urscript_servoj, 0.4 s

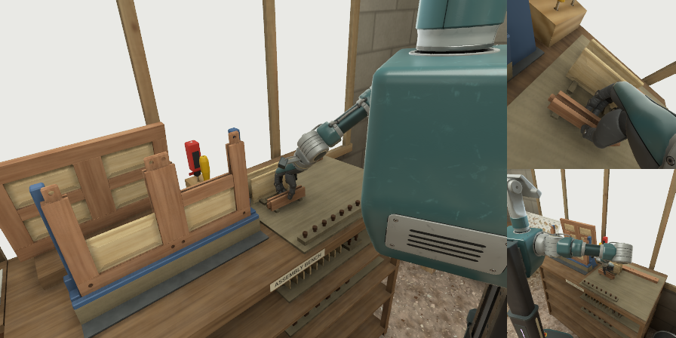R joints 69 85 -109 113 25 -44 89, 429 -403 51, -1 2 -100, 91 -41 -1, 19, tips 15 30 124, 24 64 125, 6 64 125, -10 40 62, -21 40 56. Torso joints 759. Base. Camera 69 388 567, 47 -77 -43, -87 -49 -8
servoj([1.2122, 1.4882, -1.8941, 1.9696, 0.4297, -0.7641, 1.5560])
rq_move(205)
set_thumb([0.015, 0.030, 0.124])
set_index([0.024, 0.064, 0.125])
set_middle([0.006, 0.064, 0.125])
set_ring([-0.010, 0.040, 0.062])
set_little([-0.021, 0.040, 0.056])
set_torso([0.759])
set_base([0.000, 0.000, 0.0000])

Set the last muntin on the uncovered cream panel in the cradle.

servoj([1.2437, 1.5278, -1.8587, 2.0112, 0.5040, -0.7962, 1.4765])
rq_move(245)
set_thumb([0.017, 0.047, 0.118])
set_index([0.023, 0.056, 0.123])
set_middle([0.005, 0.055, 0.122])
set_ring([-0.010, 0.041, 0.057])
set_little([-0.021, 0.040, 0.053])
